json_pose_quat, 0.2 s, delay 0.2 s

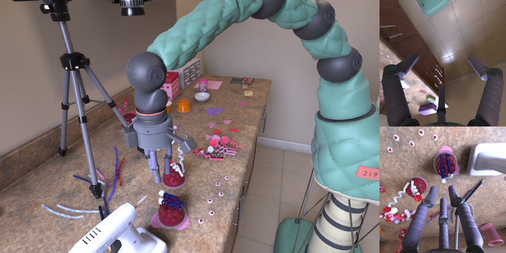R 521 -585 126, 0 0 -100, 95 32 0, 29. L 491 -64 292, 0 0 -100, 0 100 0, 102. Camera 877 -346 482, -80 -35 -48, -38 93 -4
{"right": {"position": [0.521, -0.585, 0.126], "rotation": [0.002, 0.581, 0.814, -0.001], "gripper": 0.029}, "left": {"position": [0.491, -0.064, 0.292], "rotation": [0.001, 0.000, -1.000, -0.001], "gripper": 0.102}}

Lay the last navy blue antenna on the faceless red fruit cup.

{"right": {"position": [0.520, -0.545, 0.175], "gripper": 0.098}, "left": {"position": [0.491, -0.063, 0.292], "rotation": [0.000, 0.000, -1.000, 0.000]}}
